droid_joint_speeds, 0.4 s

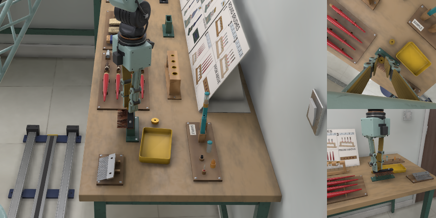R joints 37 39 108 0 34 -157, 617 -446 88, 0 0 -100, -87 -49 0, 25. Torso joints 109. Base. Camera -917 -413 1136, 82 -8 -57, -6 -100 5

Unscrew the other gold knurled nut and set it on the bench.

[0.00, 0.00, 0.00, 0.00, 0.00, -0.34, 0.92, 0.000, 0.000, 0.000, 0.000]
